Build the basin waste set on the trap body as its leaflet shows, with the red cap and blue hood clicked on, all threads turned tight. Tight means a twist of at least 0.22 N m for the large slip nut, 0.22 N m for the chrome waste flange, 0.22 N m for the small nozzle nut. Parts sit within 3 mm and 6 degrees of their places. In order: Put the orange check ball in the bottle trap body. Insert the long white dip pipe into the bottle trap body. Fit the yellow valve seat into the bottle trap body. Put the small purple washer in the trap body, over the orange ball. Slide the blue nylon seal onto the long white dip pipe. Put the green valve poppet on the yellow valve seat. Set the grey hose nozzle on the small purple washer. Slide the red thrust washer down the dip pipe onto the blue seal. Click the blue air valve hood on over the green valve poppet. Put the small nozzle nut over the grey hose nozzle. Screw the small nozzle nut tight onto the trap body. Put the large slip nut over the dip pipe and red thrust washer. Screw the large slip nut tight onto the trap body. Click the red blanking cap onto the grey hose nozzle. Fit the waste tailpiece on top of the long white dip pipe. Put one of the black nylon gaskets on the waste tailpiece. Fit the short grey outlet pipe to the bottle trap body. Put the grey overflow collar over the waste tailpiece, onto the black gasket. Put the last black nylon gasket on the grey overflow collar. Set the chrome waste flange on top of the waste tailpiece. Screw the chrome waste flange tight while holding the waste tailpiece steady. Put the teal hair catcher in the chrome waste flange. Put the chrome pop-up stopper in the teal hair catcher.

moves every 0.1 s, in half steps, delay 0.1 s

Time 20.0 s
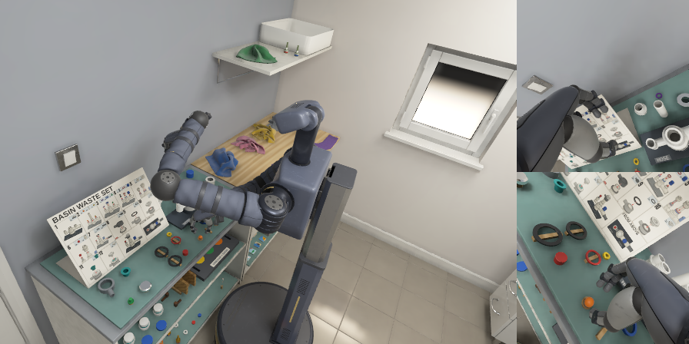C535 R471765506500600500400500505035t515522624i524572625m506572625r490540566l479539559e538739571 L440682533500600500592500462047t515484624i524422625m506423625r490460566l478461559e449654446

R500536500
R500526500
R500516500
hold
hold
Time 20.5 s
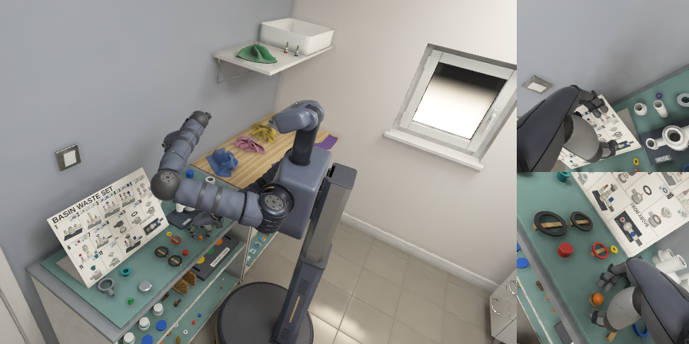C535 R471771506500600500400500505035t515522624i524572625m506572625r490540566l479539559e540740571 L440682533500600500592500462047t515484624i524422625m506423625r490460566l478461559e449654446

hold
R500502500
R500506500
R502510499
R503510501
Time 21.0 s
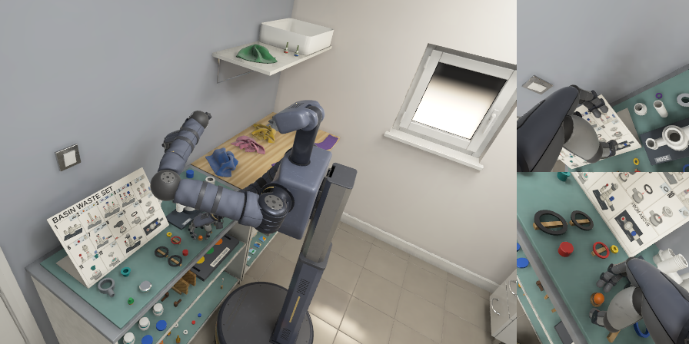C535 R471772506500600500400500505035t515522624i524572625m506572625r490540566l479539559e541740571 L440682533500600500592500462047t515484624i524422625m506423625r490460566l478461559e449654446

R500500500
hold
hold
hold
hold
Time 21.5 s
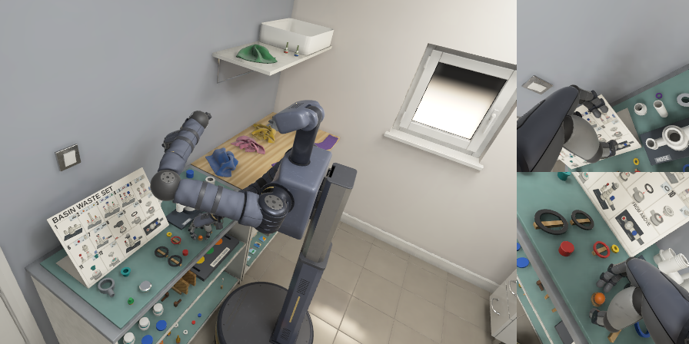C535 R471772506500600500400500505035t515522624i524572625m506572625r490540566l479539559e541740571 L440682533500600500592500462047t515484624i524422625m506423625r490460566l478461559e449654446

hold
R501498502t500502500i500499500m500498500
R503496501m500499500
Rt500507499i500497500m500497499r500500498l500500499
R500500500500502500500t501509498i500495499m500496499r500500497l501500497
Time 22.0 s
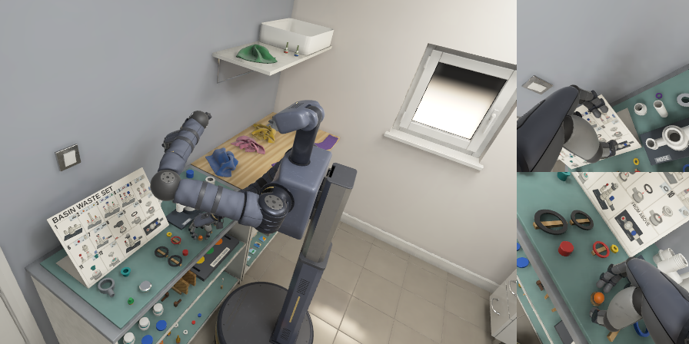C535 R472772506500600500400500505031t515524624i524571625m506570625r490540566l479539559e541740571 L440682533500600500592500462047t515484624i524422625m506423625r490460566l478461559e449654446

R500500500500500500500t500504500i500495500m500495500r499500500l500500501
R500500500500496500500t500501501i500496500r500500501
R500498500500498500500t499500501i500497500m500496500r500500502
Rt500503500i500496500m500495500
Rt500504500i500496500
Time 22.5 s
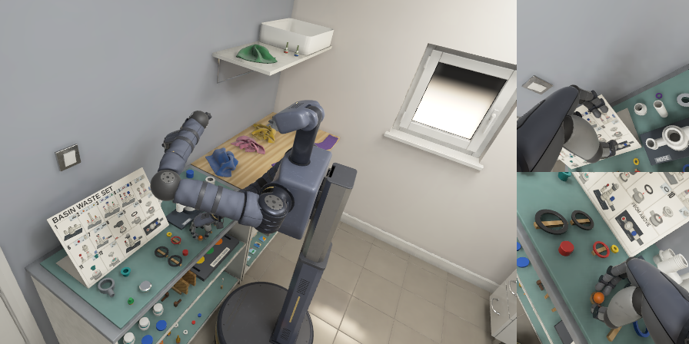C535 R472772506500600500400500504019t515530624i524564625m506563625r490540566l478539560e541740571 L440682533500600500592500462047t515484624i524422625m506423625r490460566l478461559e449654446

Rt500504500i500496500m500496500
Rt500504500i500496500m500495500
Rt500499500i500500501m500498500
Rt500504498i500499499m500499499r500500499l501500499
R500492500t501509497i499497498m500498498r500500497l501500497
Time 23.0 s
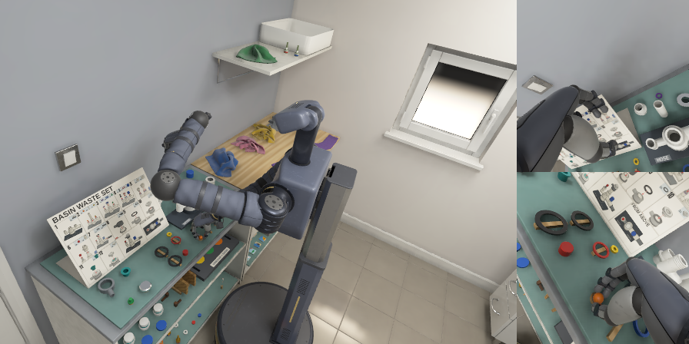C535 R472772506500600500400500504014t515531624i524561626m507560625r490540566l479539560e541740571 L440682533500600500592500462047t515484624i524422625m506423625r490460566l478461559e449654446

R500478500t500507498i500498499m500499499
R498462501t500505499r500500497l500500497
R497450503m500498499r500500497l500500498
R483434516i499497499r500500497l500500498
R468420532m499497499r500500497l500501498
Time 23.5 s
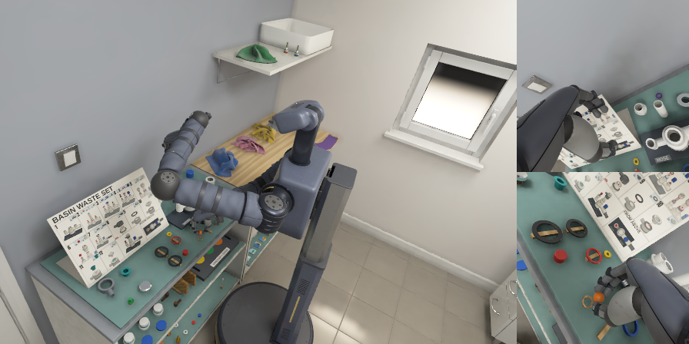C535 R470760508500600500400500504013t515533624i524561625m507561625r490540561l479539556e537738571 L440682533500600500592500462047t515484624i524422625m506423625r490460566l478461559e449654446

R450416549e454462523
R432420564t501506498r500501498l500501498e451454531
R424432574500502500500e458454533
R425446576e466458531
R432462568t500506499r499501499
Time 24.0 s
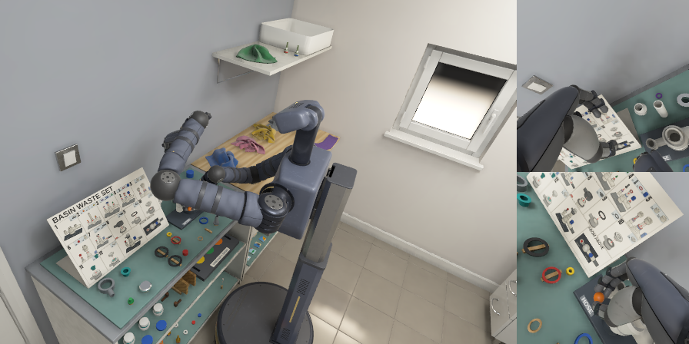C535 R452741525500600500400500505012t515533624i524561625m506560625r490541558l478541553e525727579 L440682533500600500592500462047t515484624i524422625m506423625r490460566l478461559e449654446

R444480556i500496499m500497499l500501499
R464502536t500507499r500501498
R481518520t500507498i499496499r500501498l500501498
R493516508t501508498i499496499m500496499
Rr500501499
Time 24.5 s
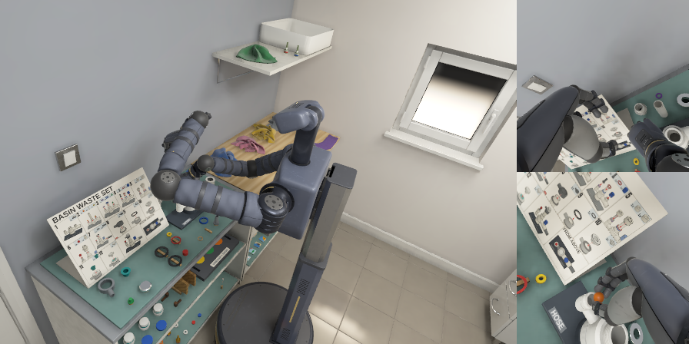C535 R443741534500600500400500505012t515534624i524561625m506560625r490542556l478542551e524724582 L440682533500600500592500462047t515484624i524422625m506423625r490460566l478461559e449654446

hold
hold
R499508498
R501514497
R501516497
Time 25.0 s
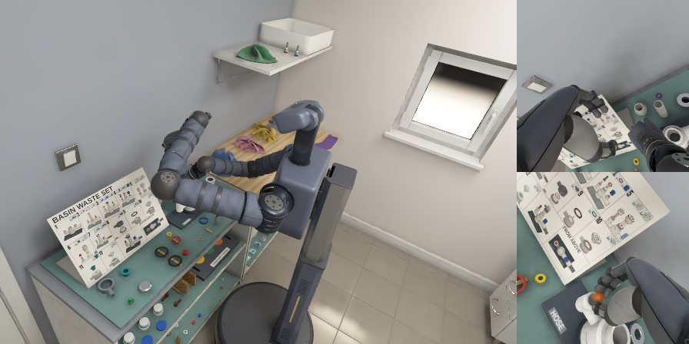C535 R443742534500600500400500505012t515534624i524561625m506560625r490543556l478542551e524725582 L440682533500600500592500462047t515484624i524422625m506423625r490460566l478461559e449654446

R500514500
hold
hold
R500500500
hold
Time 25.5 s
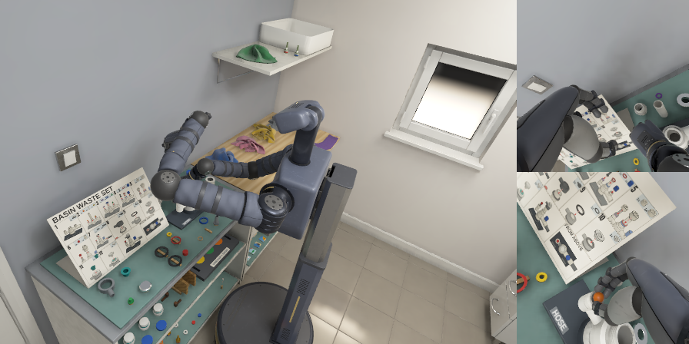C535 R443744534500600500400500505012t515534624i524561625m506560625r490543556l478542551e525725581 L440682533500600500592500462047t515484624i524422625m506423625r490460566l478461559e449654446

Rt500506498i499497499
Rt500502500i500499500m500499500
R500500500500502500500t500499500i500501500m500501500
Rt500498500i500502500m500502500
R500496500500502500500t500501500i500500499m500500499
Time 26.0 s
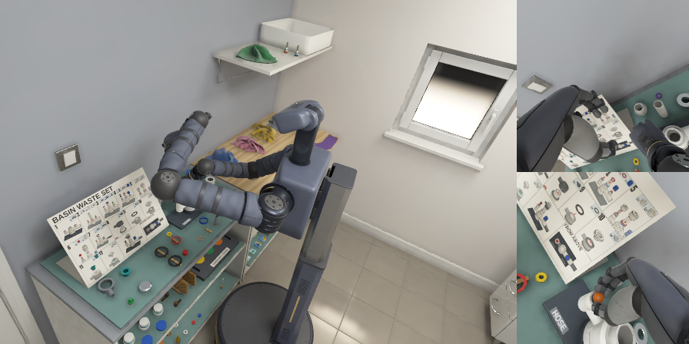C535 R443744534500600500400500506015t515532624i524563625m506561625r490543556l478542551e525725581 L440682533500600500592500462047t515484624i524422625m506423625r490460566l478461559e449654446

R502480504t500499500i500501500m500501500
R503460512t500494500i500506500m500507500r500500501l500500501
R505452540500496500500t500488499i500510500m500511500r500498504l500498504
R510458570500492500500t500491500i500508500r500499503l500499503 L501502502
R517470600500488500500r500498506l501498505 L498518514
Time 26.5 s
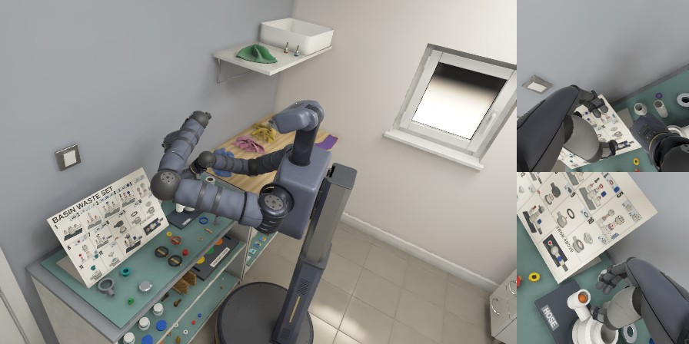C535 R444735542500600500400500504033t515523624i524571625m506570625r490541559l478541554e525722587 L440682533500600500592500462047t515484624i524422625m506423625r490460566l478461559e449654446

R524484619500486500500l500500503 L494540529
R532498628500484500500r500500504l500500503 L489562544500502500500
R538508628498484501500r500500502l500500502e586480577 L486580555500504500500
R545518622499484498500r500500502 L483596565500508500500
R550524618500484500500r500500502 L482604572501512502500
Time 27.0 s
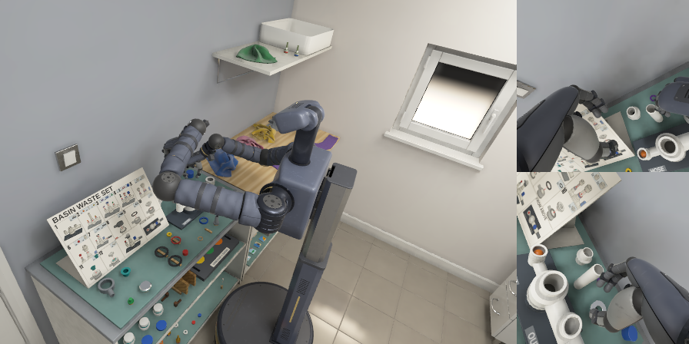C535 R453735576500600500401500489036t515521624i524572625m506572625r490540564l478540558e545717607 L436700545500600499591499458047t515484624i524422625m506423625r490460566l478461559e449663455

R552532604500486500500r500500502l501500501 L483608574501516502500e508552551
R550536585500490500500 L482608572503516501500e513548551
R538538560500494500500 L484602562503512501500
R526536537500496500500l500499501 L488592550503510501500
R514524516 L492576530502508499500
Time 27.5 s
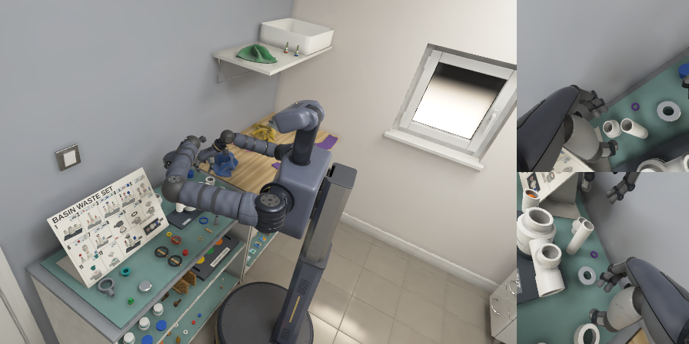C535 R464745596499600500402499480036t515521625i524572625m506572625r490540566l479540559e564714615 L432728563500600500585500447047t515484624i524422625m506423625r490460566l478461559e452677469

L495556513
L497530503
L499508498501500502500
hold
L500500500
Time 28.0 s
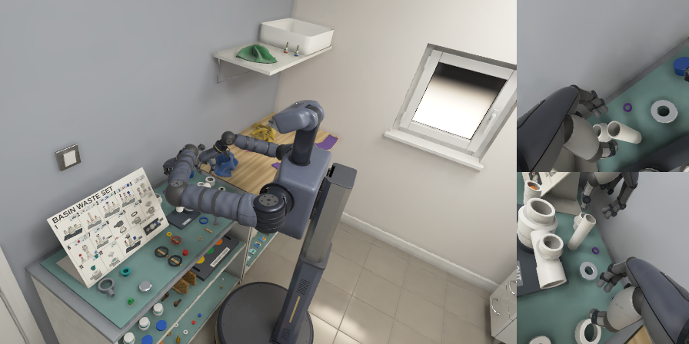C535 R465746597499600500402499480036t515521625i524572625m506572625r490540566l479539560e565714615 L431736565500600500584500446047t515484624i524422625m506423625r490460566l478461559e454682470

L500504500
L499522498
L499540498t500499500
L499544498i500501500
L500538500t500498500i500503500m501502500e504514505
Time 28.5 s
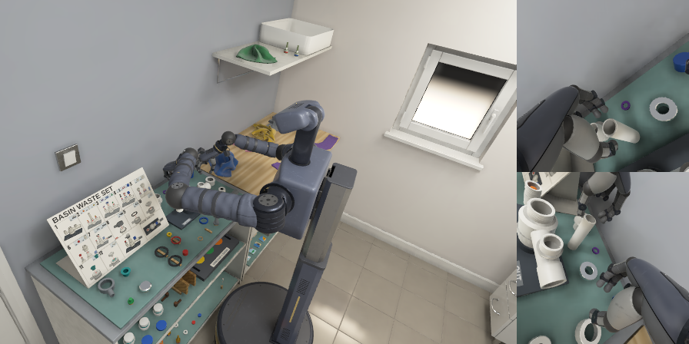C535 R465746597500600500402500480036t515521625i524572625m506572625r490540566l479539560e565714615 L431743565500600500584500446046t515484624i524422625m506423625r490460566l478461559e454686470

L500526500t500496500i500502500
L500518500t500497500i500503500m500503500
L500508500500498500500t500490500i500510500m500511500
Lt500489500i500512500m500512500
Lt500489500i500512500m500512500
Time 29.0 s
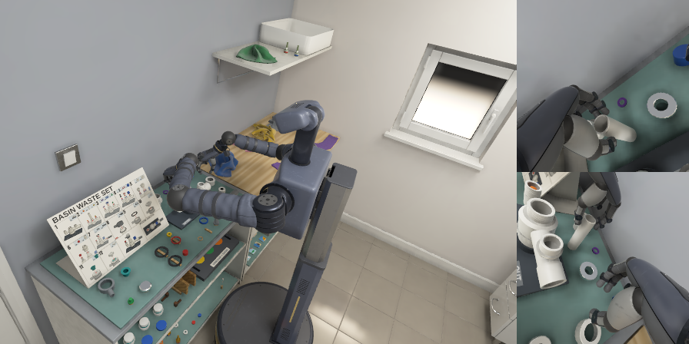C535 R465746597500600500402500480036t515521625i524572625m506572625r490540566l479539560e565714615 L431747565500600500585500447031t515476624i524430626m506430626r490460566l478461559e455687471

Lt500499499i500500499m500500499
L502500499500502500500t501494498i499500499m500501498r500499498l501499499
Lt501488496i499502498m500502497r500500497l501499497
Lt501489497m499504498r500500497
Li500506499m499506499r500500497l501500497
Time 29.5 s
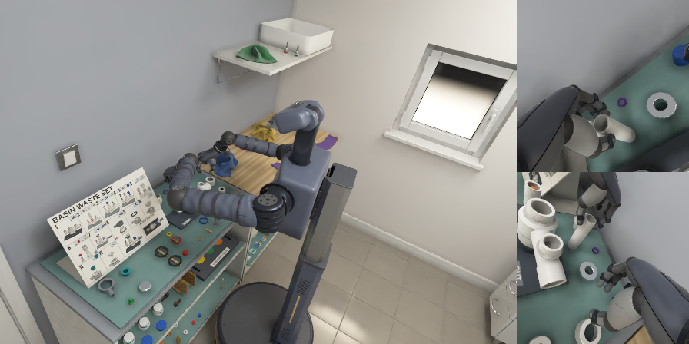C535 R465746597500600500402500480036t515521625i524572625m506572625r490540566l479539560e565714615 L431747565500600500584500446026t515473624i524432625m506432625r490460563l479460557e455687471

L500498500r500500497
L500488500i499507499m500506498r500500497l500500498
L500478500r500500497l500500498
L502466499
L503454497t500490498i499505499m500505499r500499497l500499498
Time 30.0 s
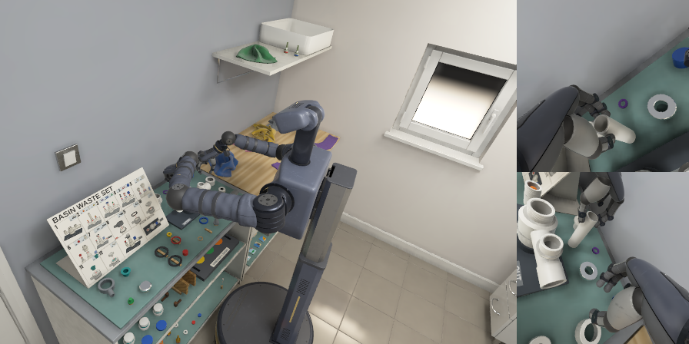C535 R465746597500600500402500480036t515521625i524572625m506572625r490540566l479539560e565714615 L431743565500600500584500446025t515474624i524433625m506434625r490460559l479460553e454685471

L508436494
L517422490e489454490
L532408483m500505498r500499499l500499499
L544402476
L554406464
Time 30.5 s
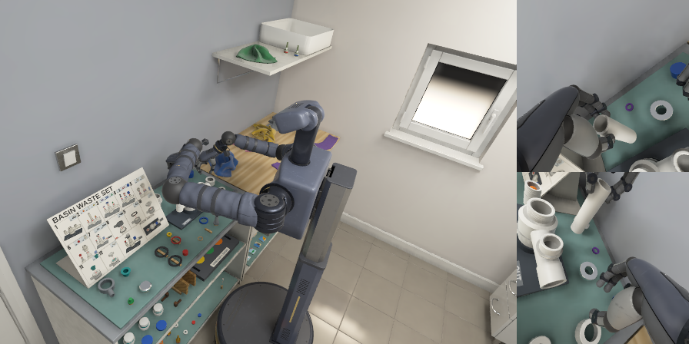C535 R465746597500600500402500480036t515521625i524572625m506572625r490540566l479539560e565714615 L438721561500600500584500446025t515474624i523433625m506434625r490459557l478459551e451674466

L560418457r499499499
L560450453e491470471
L554482455e494482472
L538510467
L519526483
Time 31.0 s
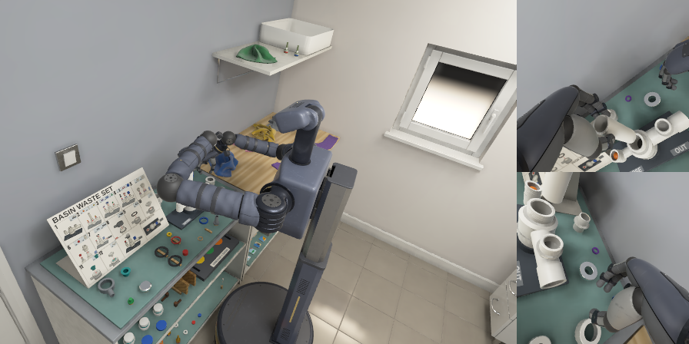C535 R465746597500600500402500480036t515521625i524572625m506572625r490540566l479539560e565714615 L452711550500600500584501446025t515474624i523433625m506434625r490458556l478459551e449668459

L506520495
hold
hold
hold
L499508498502500499500
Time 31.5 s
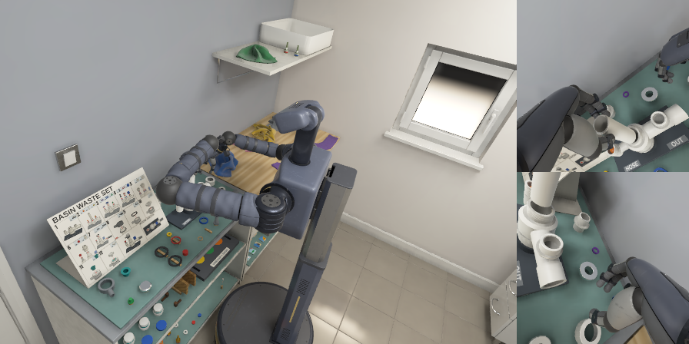C535 R465746597500600500402500480036t515521625i524572625m506572625r490540566l479539560e565714615 L453713550500600500584500446025t515474624i523433625m506434625r490458556l478459551e449669459

L499516498504500500500
L499514498
L500510500
L500512500
L501512502
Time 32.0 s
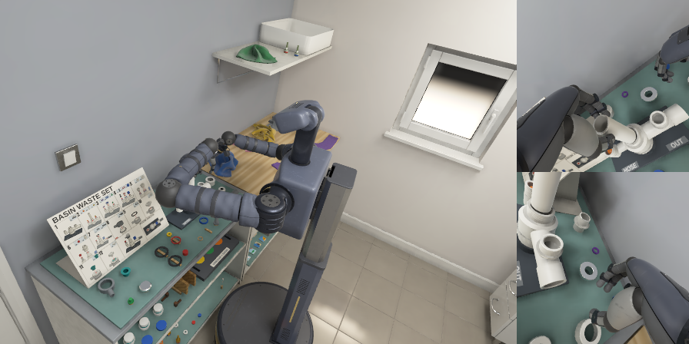C535 R465746597500600500402500480036t515521625i524572625m506572625r490540566l479539560e565714615 L453717550500600502584501446025t515474624i523433625m506434625r490458556l478459551e449672457

L500508500
hold
hold
hold
Rt500499500i500502501
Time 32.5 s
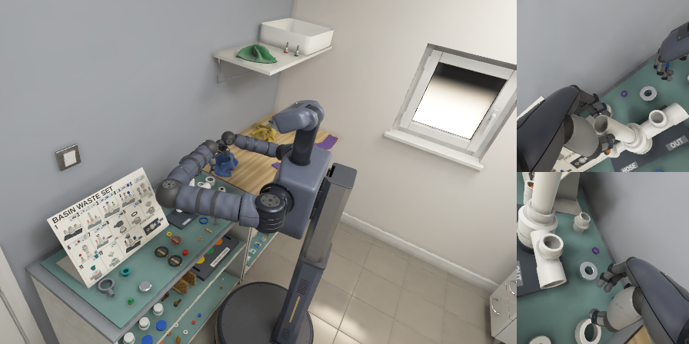C535 R465746597500600500402500480036t515521625i524572625m506572625r490540566l479539560e565714615 L453718550500600502584501446025t515474624i523433625m506434625r490458556l478459551e449673457

Rt500492501i498510502m500492496
Rt500480501i496522501m499476477
Rt500472499i494526499m500475462
Rt500475498i494522497m502484462
Ri495512497m501495477
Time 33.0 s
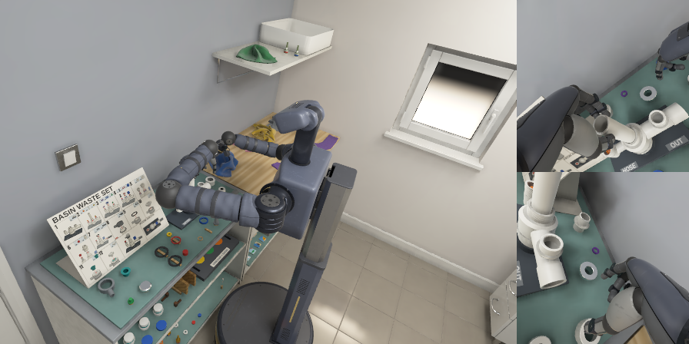C535 R465746597500600500402500480064t515494625i518601625m506545588r490540566l479539560e565714615 L453718550500600502584501446025t515474624i523433625m506434625r490458556l478459551e449673457

Rm500497490
Rm500499494
Rm500500495
Rt500512501i500492501 L500508500
Rt500516501i500489502 L500526500
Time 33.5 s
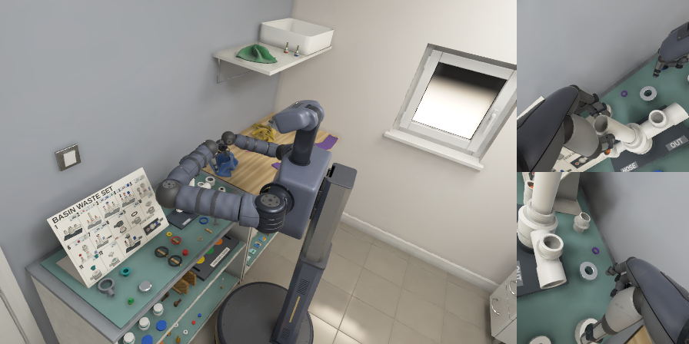C535 R465746597500600500402500480067t515491624i515603624m506544575r490540566l479539560e565714615 L453718550500600502584501446025t515474624i523433625m506434625r490458556l478459551e449673457

Rt500514498i500486499 L500538500
Rt500510493i500487492 L500542500
Rt501511486i500487486 L502542499
Rt501510485i501489485 L502540499e502516499
Rt501511489i501490490 L500534500
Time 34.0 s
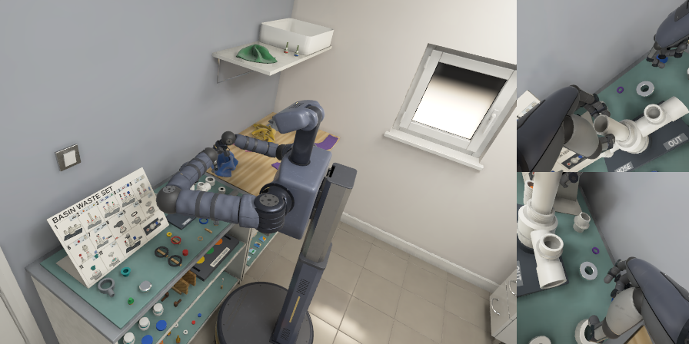C535 R465746597500600500402500480033t516514612i516580612m506544574r490540566l479539560e565714615 L453730550500600502584501446025t515474624i523433625m506434625r490458556l478459551e450679457

Rt499502498i500499499r500500499 L500522500
Rt500504499i500497499m500500497r500500497l500500498 L499510498t501495499i500503499m500502499
Rt500501499m501500500r499500500l501500500 L499502498500502500500t501500500i500501500m500501500
Rt501504497i501495497m500500499r500500499l500500499 Lt500502500i500498500m500499500
Rt500502499i500498500m500500502r500500502l500500501 L502500499500502500500t500503500i500497500m500497500
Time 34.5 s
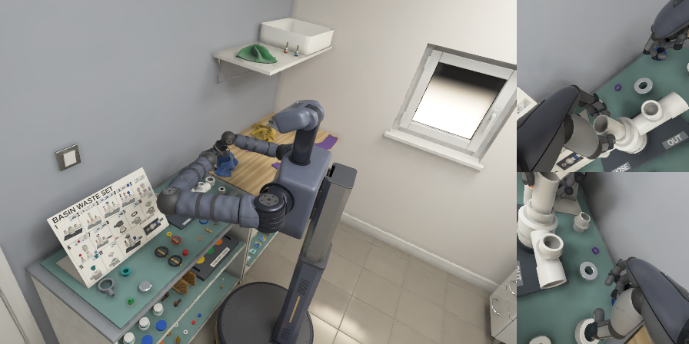C535 R465746597500600500402500480023t516520607i516573607m507544573r490540565l479539559e565714615 L453733550500600502584501445028t515476624i524433626m506433625r490458556l478459551e450680457

Ri500498500m500500501r500500501 L500488500500502500500t500503500i500496500m500496500
Ri500500501m500500501 L500466500t500505500i500494500m500493500r500501502l500501502
Ri500498500 L498448496500502500500r501503503l500501504
Rt501500500i500501500 L497442488r500501506l500501503
R499494487i500501500 L490452467500502500500t500497500i500502500m500501500r500500508l501501506e491472462
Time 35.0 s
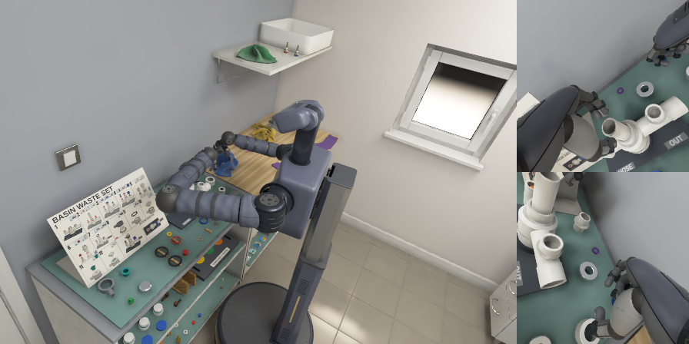C535 R465746597500600500402500480021t516521607i517571608m506544574r490540566l478539560e565714615 L452723549500600502583501444040t515481624i524426626m506425625r490460560l478460554e449676456

R495486469i500501500 L479468439500504500500t500492499i500505499m500504499r500499505l501501504e490476430
R486476445 L470488410500506500500t500495500i500505500m500505500r500500504l501501504e494492400
R480462423500502500500 L465504389500508500500t500497500i500504500m500504500e502504374
R476456405500506500500 L464518378499510498500t500501500i500499500m500499500e514506362
R473452393500508500500 L465524375497512499500t500496499i500502499m500502499r500500499l500500499e527508358
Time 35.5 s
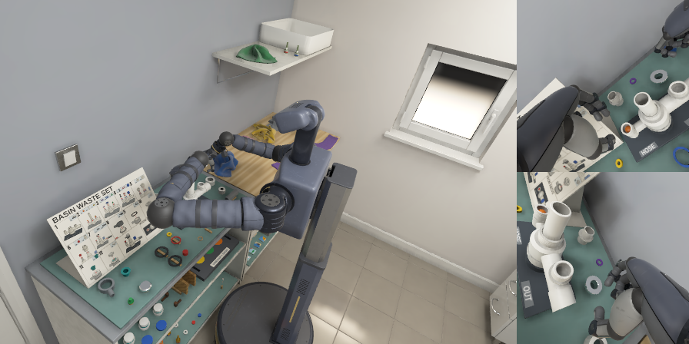C535 R461738580500600500402499482022t517521607i517573608m506544574r490540566l478539560e556717612 L445721524500600502579501439029t515475624i524431625m506430625r490460566l479461560e449674428

R467454385500508500500 L465528375498512501500t500501500i500501500m500501500r500500499l500499500e542504360
R463462381500510500500 L468532376500512500500t500497500i500503500m500503500r500500499l500500499
R462472379500512500500 L468532376499512498500t501493499i499504499m500504499r500500497l500500498
R460482378500512500500 L468532376497512499500t501491498i499505499m500505499l501500497
R458494379500512500500 L468534376498512501500t500502501i500499501m500500501r500500501l500500501
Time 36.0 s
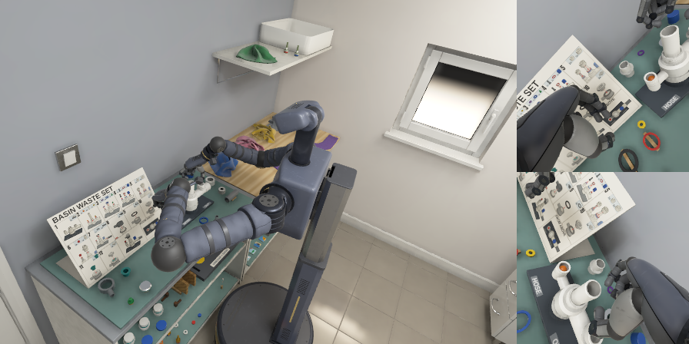C535 R451729548500600500400500492022t517521607i517573608m506544574r490540566l478539560e530720595 L436729490500600501571500430018t516468623i523435624m506434624r490460563l479461557e465675392

R458508379500512500500 L468534376500512500500i501497501r500500502l500500502
R458526383500510500500 L469536375500512500500m500497501
R458544389500510500500 L470538377500512500500r500500501l500500501
R462566403500510500500 L470538377498510501500t500501500
R468590420500508500500 L470538377498508501500t500501500
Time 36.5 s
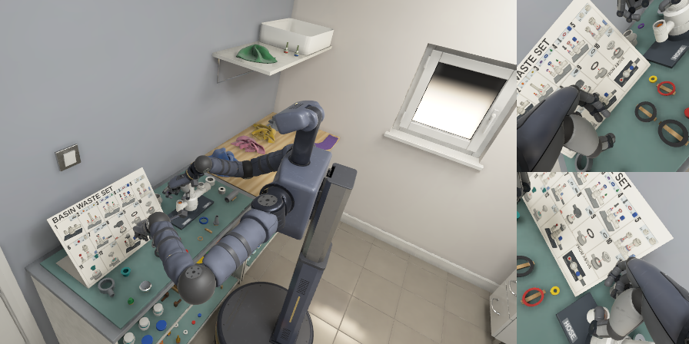C535 R440738517501600500400501503022t517521607i517573608m506544574r490540566l478539560e515722571 L428739456500600501563501423026t515473624i524433625m506432625r490460566l478461559e487672373

R476602443e507524453 L472540381498508501500
R487600466499502503500e516524473 L474542385
R493588485e520524486 L477544396
R498570496 L481544414
R501544502 L488544440
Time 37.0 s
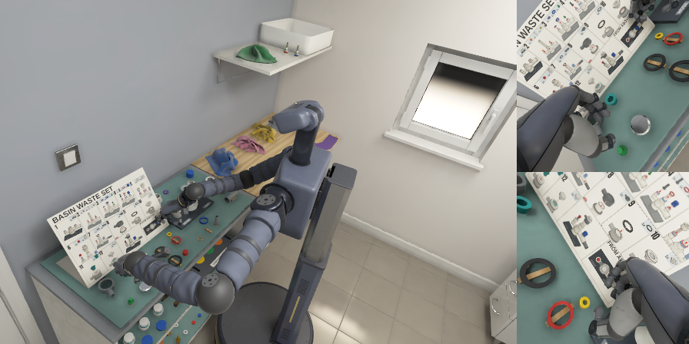C535 R436762508500600500400500505022t517521607i517573608m506544574r490540566l478539560e518728562 L421751426500600500561500421027t515474624i524433625m506432625r490460566l478461559e496670368

R501520502 L494542468
L498532490
L499516498
hold
hold
